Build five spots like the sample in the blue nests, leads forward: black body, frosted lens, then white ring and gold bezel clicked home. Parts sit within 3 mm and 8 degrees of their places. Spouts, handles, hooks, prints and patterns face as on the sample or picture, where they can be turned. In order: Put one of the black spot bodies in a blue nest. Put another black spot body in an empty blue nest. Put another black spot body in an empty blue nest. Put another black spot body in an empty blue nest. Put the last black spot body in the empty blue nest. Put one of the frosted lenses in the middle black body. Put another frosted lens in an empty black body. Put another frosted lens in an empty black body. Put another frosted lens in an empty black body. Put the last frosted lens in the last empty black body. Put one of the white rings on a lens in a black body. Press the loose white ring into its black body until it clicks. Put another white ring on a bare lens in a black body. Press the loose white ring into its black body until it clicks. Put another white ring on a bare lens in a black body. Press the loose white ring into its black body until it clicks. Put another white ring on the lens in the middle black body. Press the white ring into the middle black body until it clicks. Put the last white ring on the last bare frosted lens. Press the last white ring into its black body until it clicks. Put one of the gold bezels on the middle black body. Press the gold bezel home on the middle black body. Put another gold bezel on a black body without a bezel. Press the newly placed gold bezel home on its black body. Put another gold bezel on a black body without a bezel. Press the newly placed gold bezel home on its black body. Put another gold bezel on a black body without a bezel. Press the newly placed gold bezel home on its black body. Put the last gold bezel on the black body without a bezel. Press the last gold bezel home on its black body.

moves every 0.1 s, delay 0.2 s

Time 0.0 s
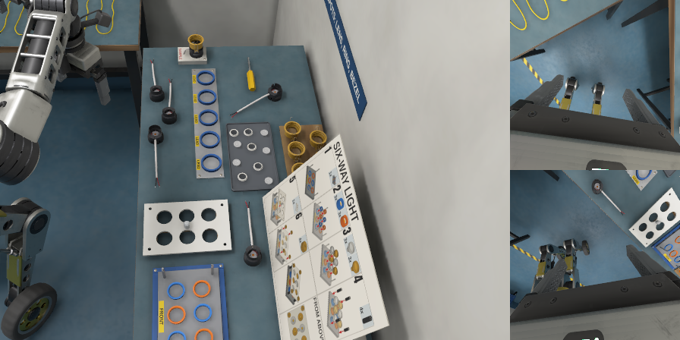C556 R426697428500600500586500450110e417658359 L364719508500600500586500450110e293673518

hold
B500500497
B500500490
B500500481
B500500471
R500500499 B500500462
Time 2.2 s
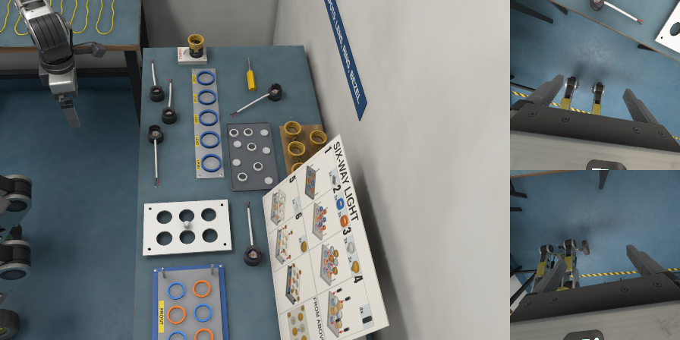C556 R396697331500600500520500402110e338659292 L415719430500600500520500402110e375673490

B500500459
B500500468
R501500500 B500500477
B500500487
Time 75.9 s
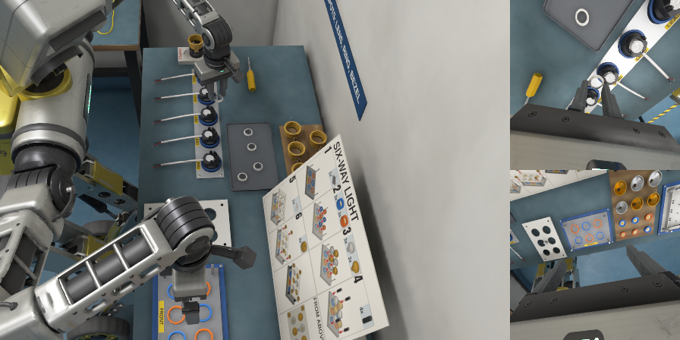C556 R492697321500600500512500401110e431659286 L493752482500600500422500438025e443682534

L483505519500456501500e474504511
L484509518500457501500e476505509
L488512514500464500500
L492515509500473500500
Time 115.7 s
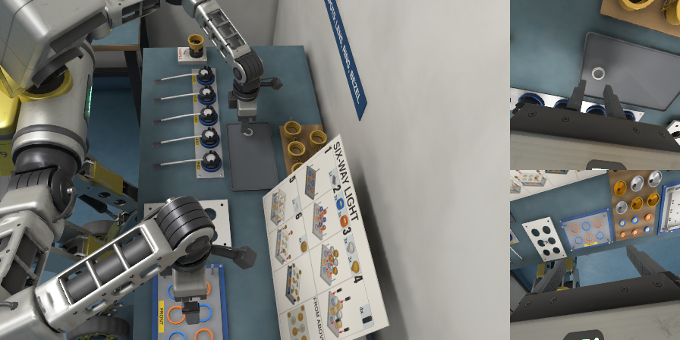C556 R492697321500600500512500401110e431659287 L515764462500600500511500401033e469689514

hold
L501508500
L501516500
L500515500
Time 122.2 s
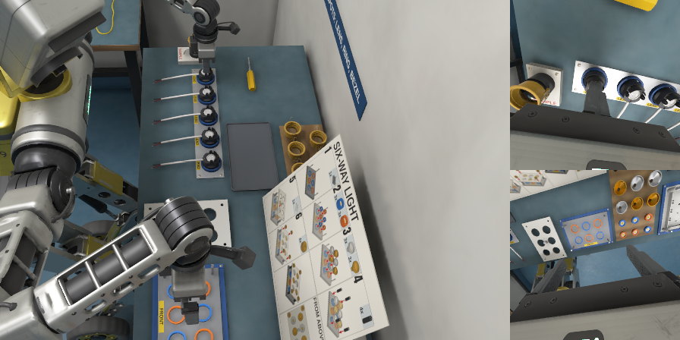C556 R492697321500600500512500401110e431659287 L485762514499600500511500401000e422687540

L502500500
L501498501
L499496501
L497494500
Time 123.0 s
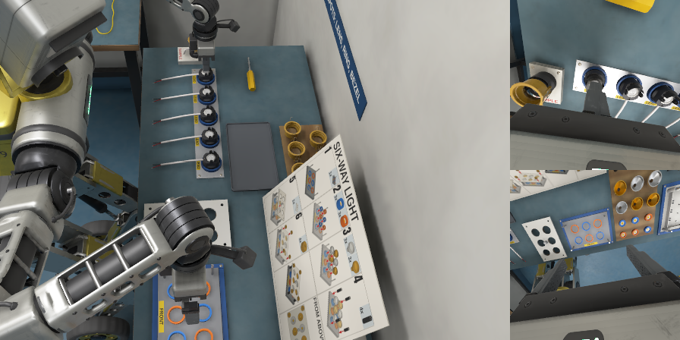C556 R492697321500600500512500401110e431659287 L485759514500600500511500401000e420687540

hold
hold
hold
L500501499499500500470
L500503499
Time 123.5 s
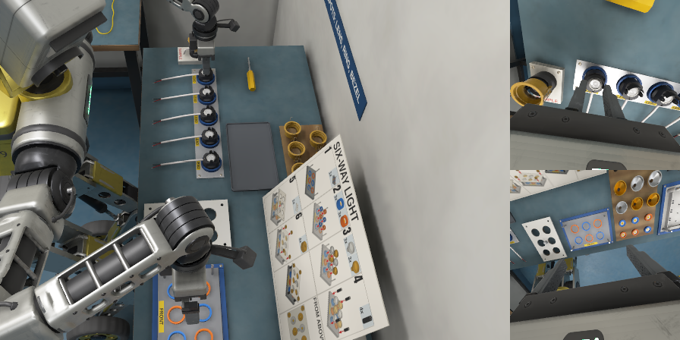C556 R492697321500600500512500401110e431659287 L485759514500600500511500401030e420687540

L500504500500500500500
L500505500
L500504500
L500503500
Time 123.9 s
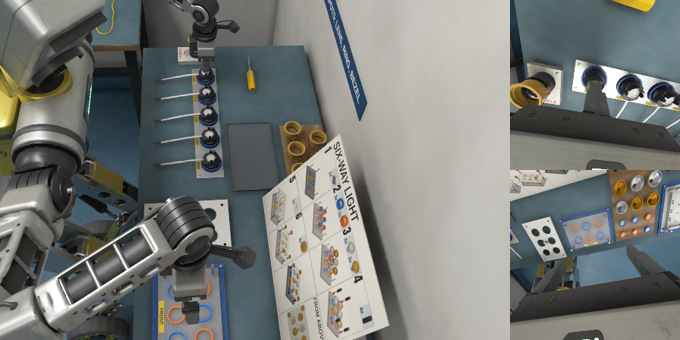C556 R492697321500600500512500401110e431659287 L485761514500600500511500401000e420687540

L500503501
L499504501
hold
hold
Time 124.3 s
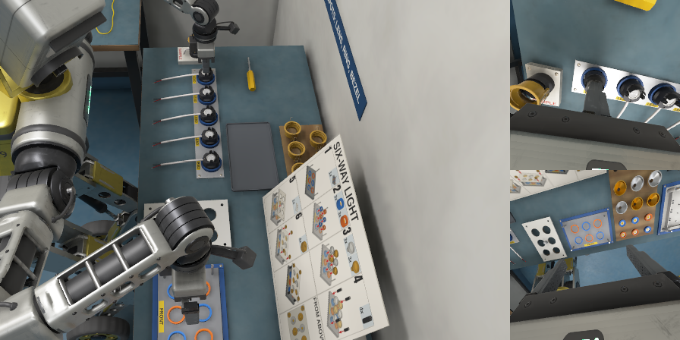C556 R492697321500600500512500401110e431659287 L485762514501600500511500401000e421688540

L500502501
L500501500
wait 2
L500500500
L500498500
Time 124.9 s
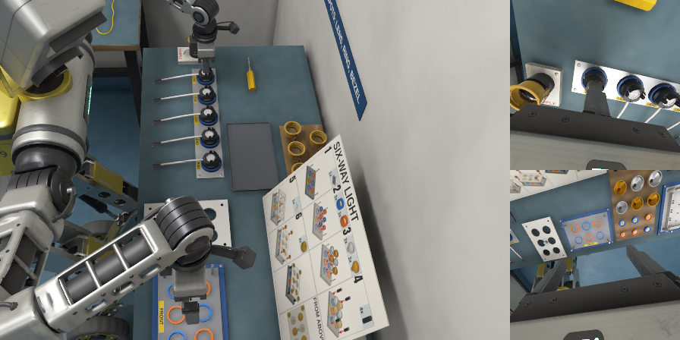C556 R492697321500600500512500401110e431659287 L485762514500600500511500401000e421688540

L499495500
L499494501
L500496501
L500498500500500500530
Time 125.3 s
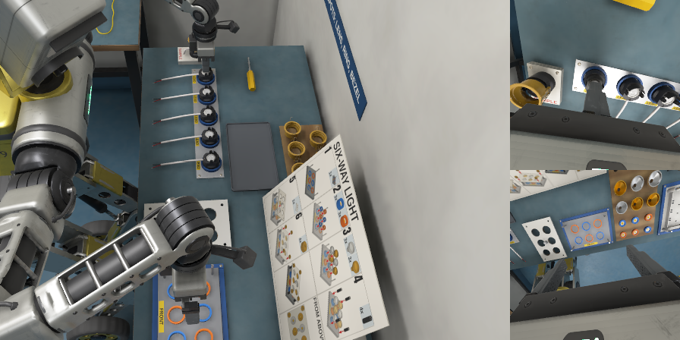C556 R492697321500600500512500401110e431659287 L485760514500600500511500401000e420687540

L500499500
hold
hold
hold
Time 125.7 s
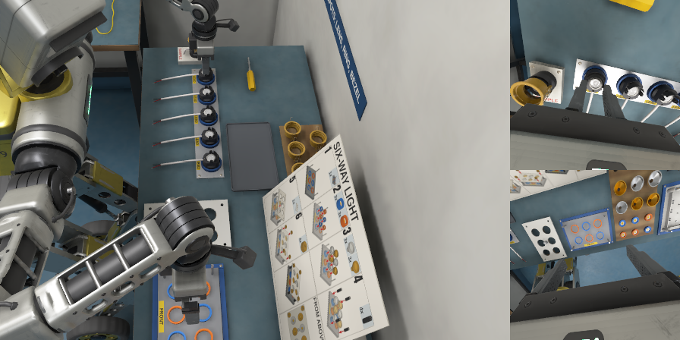C556 R492697321500600500512500401110e431659287 L485759514500600500511500401030e420687540

hold
L500502499500500500470
L501503498
L501505499
L500506500
L499505500
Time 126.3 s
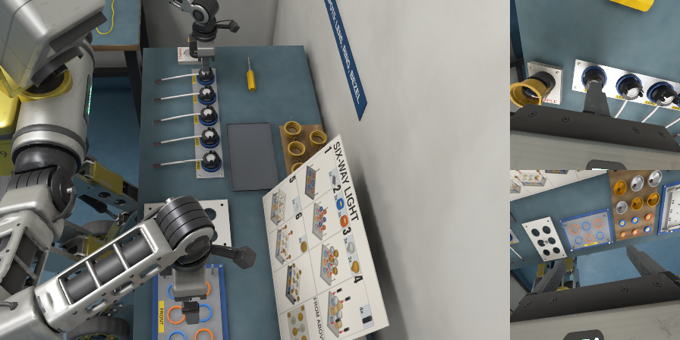C556 R492697321500600500512500401110e431659287 L485761513500600500511500401000e421688540

L499503501
hold
L499502503
L498503504
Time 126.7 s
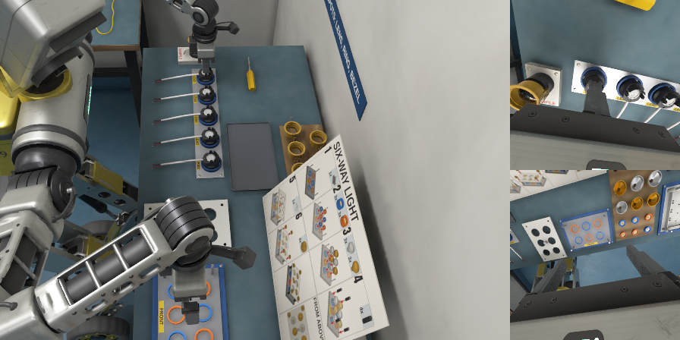C556 R492697321500600500512500401110e431659287 L485762513501600500511500401000e421688540

L498504504
hold
hold
L500502502
L502501500
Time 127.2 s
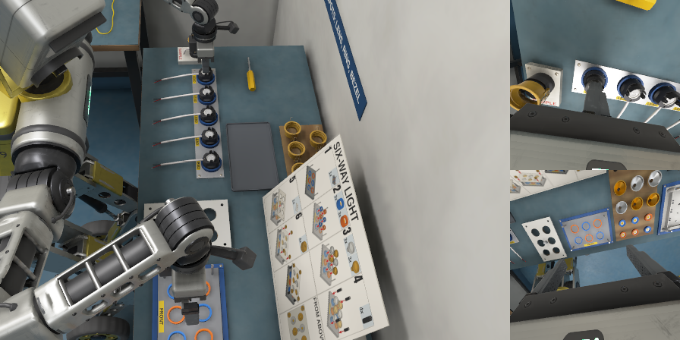C556 R492697321500600500512500401110e431659287 L485762514501600499510499401000e420688540

L503501500
L503501500
L502500501
L501498501
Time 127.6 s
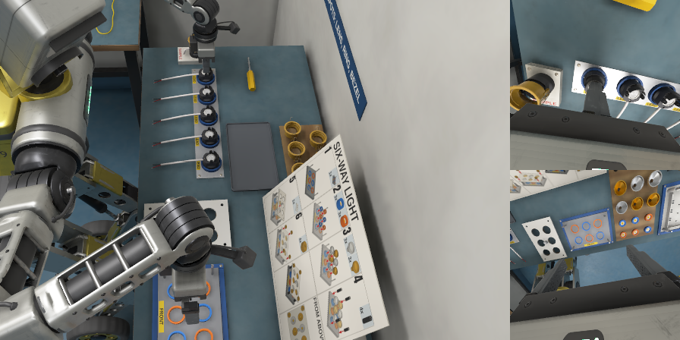C556 R492697321500600500512500401110e431659287 L486762514500600499511499401000e421688540

L498496500
L496494500
L498495500
L500498500500500500530
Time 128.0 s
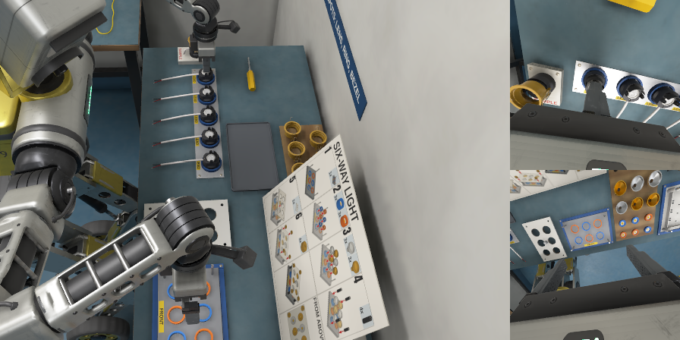C556 R492697321500600500512500401110e431659287 L485760514500600500511500401000e420688540

L500499500
hold
hold
hold
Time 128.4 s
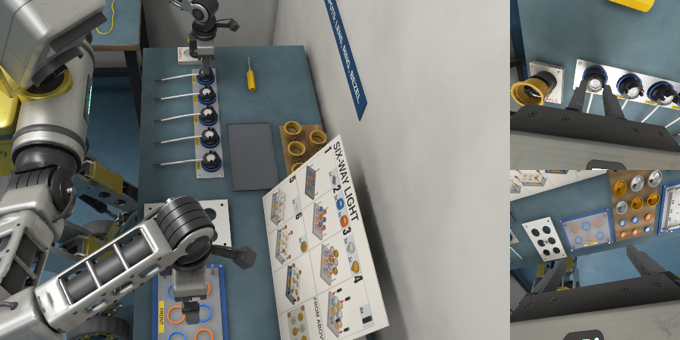C556 R492697321500600500512500401110e431659287 L485759514500600500511500401030e420687540

hold
L500502500500500500470
L501503499
L501505499
L500505500
L500504500
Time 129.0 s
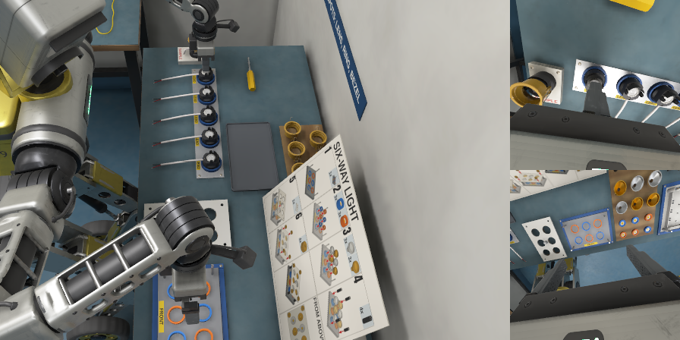C556 R492697321500600500512500401110e431659287 L485760514500600500511500401000e420688540

L500503500
L499503501
L498503502
hold
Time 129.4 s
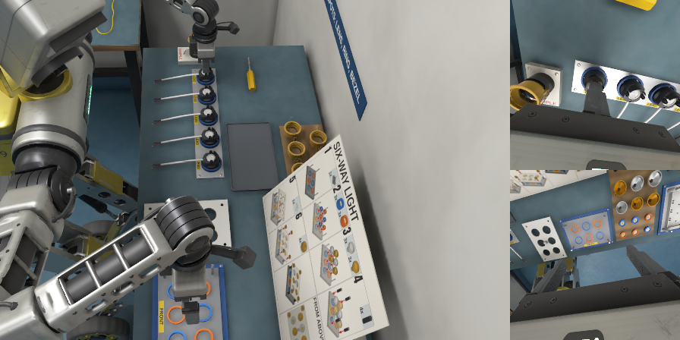C556 R492697321500600500512500401110e431659287 L485762514500600500511500401000e421688540

hold
L500500500
hold
L500503500
L499507499
L499511499
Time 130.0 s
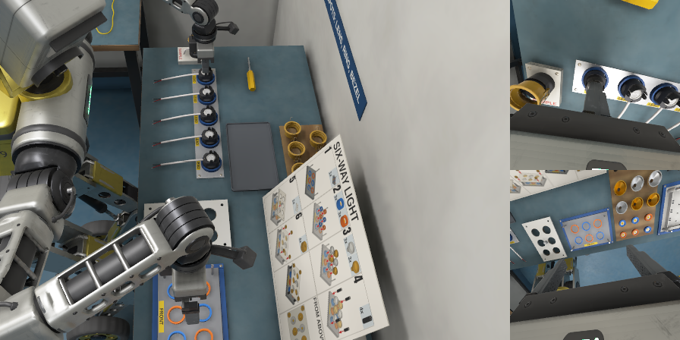C556 R492697321500600500512500401110e431659287 L485762514500600500511500401000e420688540

L498514499e505499500
L498515500
L498517500
hold
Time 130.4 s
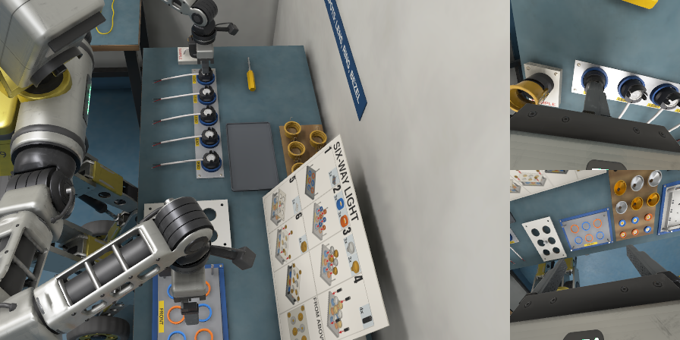C556 R491697321500600500512500401110e431659286 L485763514501600500511500401000e421687540

hold
L499499501
L502483499499501501500
L514474489500505500500
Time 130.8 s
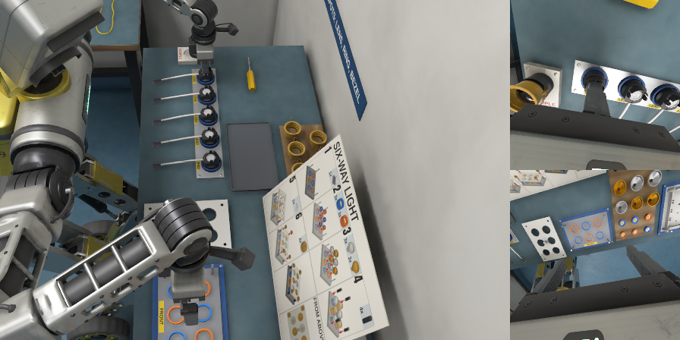C556 R492697321500600500512500401110e431659286 L485763514500600500511500401000e421687540

L525478478500510500540
L534487472500513500540e541492489
L538492469500513500540e546490485
L539494467500513500520
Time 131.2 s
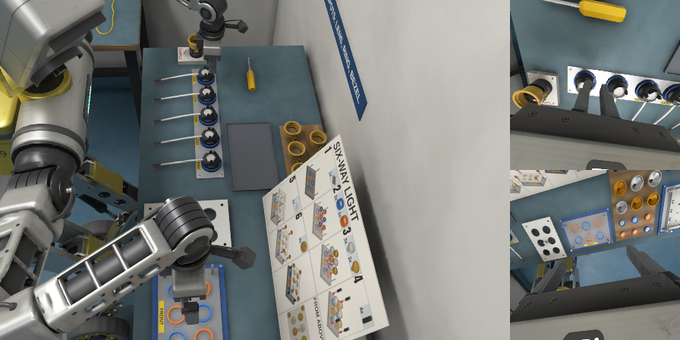C556 R492697321500600500512500401110e431659286 L495754506500600500498500400040e431685538

L539496467500513500500
L539498467500513499500
L538499467500513499500
L539500467500513500500
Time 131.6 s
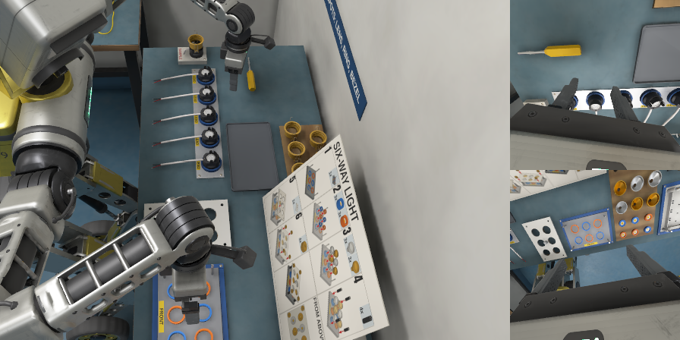C556 R492697321500600500512500401110e431659287 L510752494500600500480500402060e447683531

L539501467500513500500
L539502467500513499500
L539503468500513499500
L539505468500513499500e530506455
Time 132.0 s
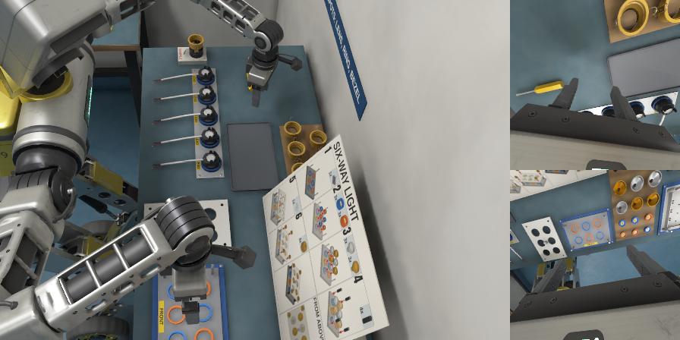C556 R492697321500600500512500401110e431659287 L530752478500600500459500409060e469684514

L537506469500513499500e527505452
L530510474500513499500
L522512482500512499500
L512508492500507500500
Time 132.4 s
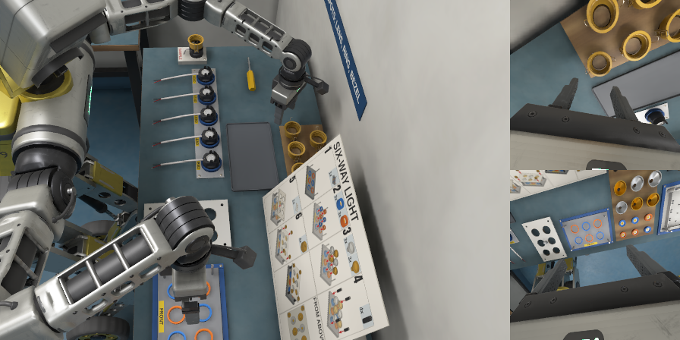C556 R492697321500600500512500401110e431659287 L544754466500600500443500418060e479686498

L505502498
hold
L500500500500500499500
hold
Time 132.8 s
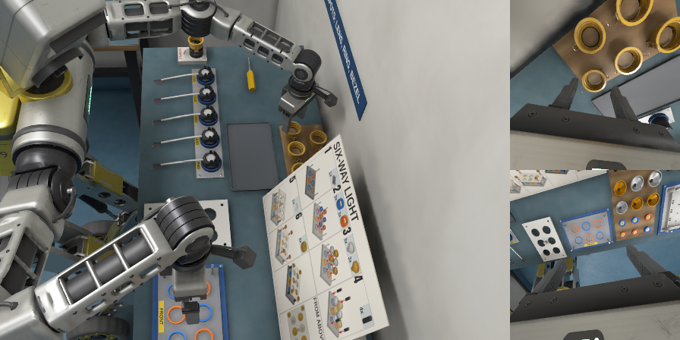C556 R492697321500600500512500401110e431659287 L549757462499600500436499423060e483690488

L500500501
hold
hold
L501511500
L501520500
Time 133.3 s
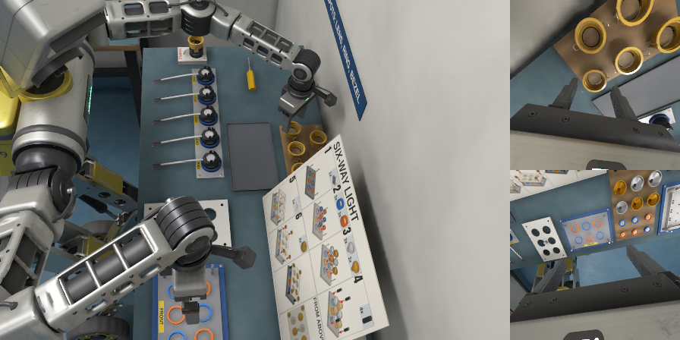C556 R492697321500600500512500401110e431659287 L549757462500600500436500423060e483690489

L501518500
L501510500
L500505500
hold
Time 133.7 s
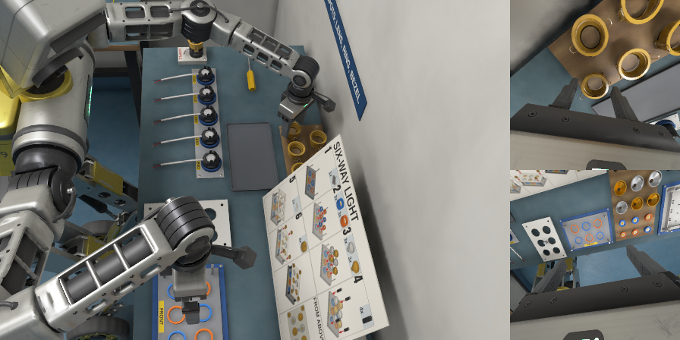C556 R492697321500600500512500401110e431659287 L549763462500600500436500423060e483693487

hold
L500500500500500500484
hold
hold
